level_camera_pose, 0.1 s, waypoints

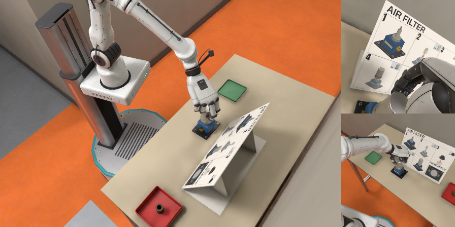R 78 953 728, -1 100 1, 47 1 -88, 44, tips 21 32 176, 34 98 178, 9 98 178, -15 61 80, -31 60 73. Base. Camera 1103, -7 80 60, 100 9 0
R519738432499600501547501412044t500500500i500500500m500500500r500500500l500500500 B500500500

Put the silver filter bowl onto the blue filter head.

R519741432499600500547501412029t502521495i499489498m499491497r500501500l501500500 B500499500
